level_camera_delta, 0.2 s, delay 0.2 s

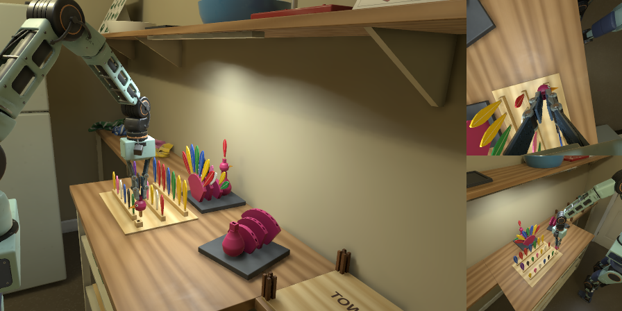R -288 457 1125, 1 100 0, -86 1 -51, 10. Base. Camera 1436, 1 27 96, 100 -3 0

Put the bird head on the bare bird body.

R578453455499493501490 B500500500
